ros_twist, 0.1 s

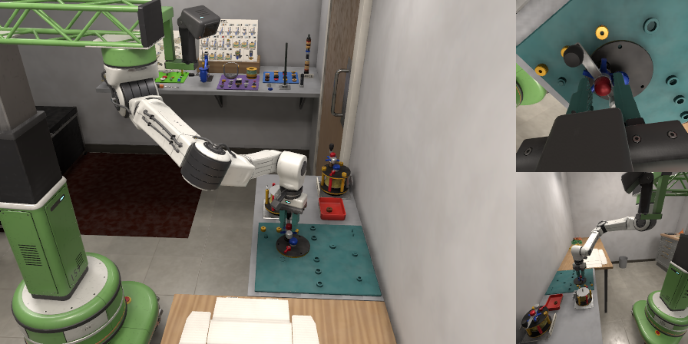R 789 -16 74, 0 0 -100, 95 -32 0, 30. Base. Camera 784 -1064 897, -8 86 -51, 100 10 1

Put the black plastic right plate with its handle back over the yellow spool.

twist: {linear: {x: 0.000, y: 0.000, z: 0.000}, angular: {x: 0.00, y: 0.00, z: 0.00}}
gripper: {position: 0.000}
cmd_vel: {linear: {x: 0.000, y: 0.000}, angular: {z: 0.00}}
